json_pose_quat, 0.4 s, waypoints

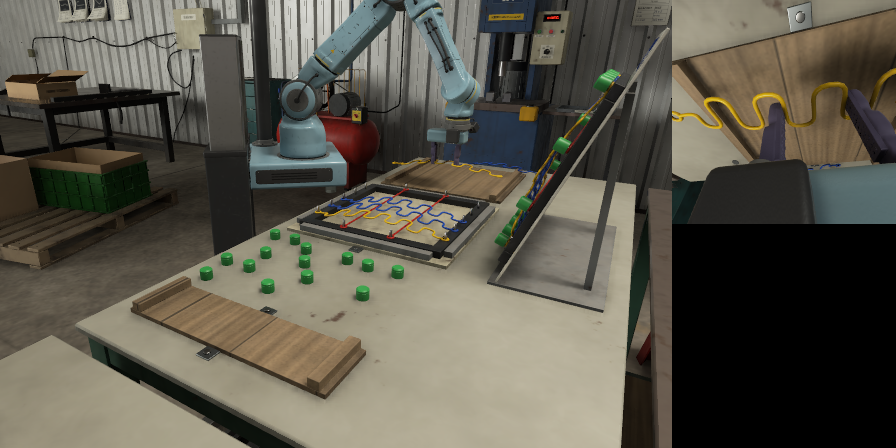R 461 -250 79, 0 0 -100, -77 64 -1, 53. Base. Camera -49 -1451 375, 14 92 -36, 99 -15 0
{"arm": {"position": [0.461, -0.250, 0.079], "rotation": [0.001, -0.425, 0.905, -0.003], "gripper": 0.053}, "base": [0.000, 0.000, 0.000]}

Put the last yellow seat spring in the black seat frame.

{"arm": {"position": [0.383, -0.342, 0.079], "rotation": [-0.001, -0.428, 0.904, -0.001], "gripper": 0.043}}
